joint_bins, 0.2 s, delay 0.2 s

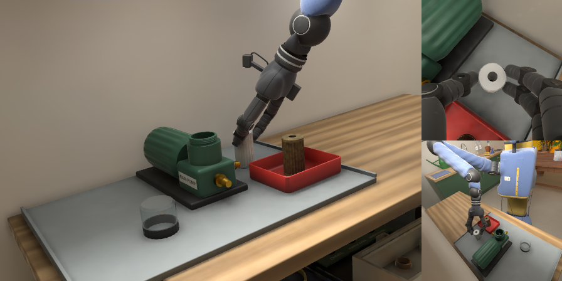R joints 131 30 -125 120 -53 -11 -104, 802 -84 89, 57 11 -82, 19 -98 0, 38, tips 0 -31 177, 15 29 179, -15 28 178. Torso joints 463. Base. Camera 284 685 350, 60 -75 -28, -80 -60 -11

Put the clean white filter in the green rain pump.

132 128 129 127 127 132 128 34 128 130 127 128 126 127 128 126 128 127 128 128 128
